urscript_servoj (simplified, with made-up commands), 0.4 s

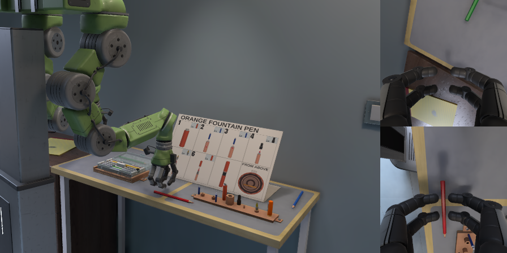R joints -5 -46 61 83 42 -121 34, 344 -173 37, 0 1 -100, 97 23 0, 14, tips 18 -15 130, 18 15 130, -18 15 131, -18 -16 131. L joints 30 -20 45 89 40 -118 44, 439 407 102, 26 15 -95, -79 -54 -30, 21, tips 18 19 131, 18 -18 130, -18 -18 131, -18 18 130. Torso joints 807. Base. Camera -574 -1180 598, 70 67 -23, 70 -72 4
right: servoj([-0.0875, -0.8103, 1.0690, 1.4569, 0.7345, -2.1202, 0.5883])
right: rq_move(226)
right: set_thumb([0.018, -0.015, 0.130])
right: set_index([0.018, 0.015, 0.130])
right: set_middle([-0.018, 0.015, 0.131])
right: set_ring([-0.018, -0.016, 0.131])
left: servoj([0.5273, -0.3555, 0.7873, 1.5469, 0.6937, -2.0615, 0.7610])
left: rq_move(213)
left: set_thumb([0.018, 0.019, 0.131])
left: set_index([0.018, -0.018, 0.130])
left: set_middle([-0.018, -0.018, 0.131])
left: set_ring([-0.018, 0.018, 0.130])
set_torso([0.807])
set_base([0.000, 0.000, 0.0000])

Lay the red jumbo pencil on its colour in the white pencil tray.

right: servoj([-0.0943, -0.7801, 1.0213, 1.4337, 0.6964, -2.0599, 0.5604])
right: rq_move(215)
right: set_thumb([0.018, -0.018, 0.130])
right: set_index([0.018, 0.018, 0.130])
right: set_middle([-0.018, 0.018, 0.131])
right: set_ring([-0.018, -0.019, 0.131])
left: set_thumb([0.018, 0.018, 0.131])
left: set_index([0.018, -0.019, 0.131])
left: set_ring([-0.018, 0.019, 0.130])
